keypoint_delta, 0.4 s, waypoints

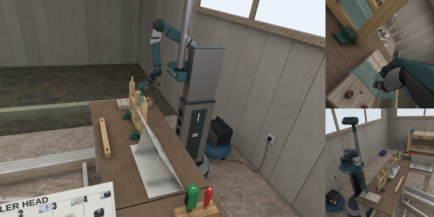R -103 833 1702, -7 98 21, -94 1 -35, 0, tips 15 40 125, 22 54 125, 5 54 125. Base. Camera 929, 4 49 87, 100 -9 0

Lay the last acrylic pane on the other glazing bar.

R478349500504501501495501498t501509497i499495498m500496498 B500500500
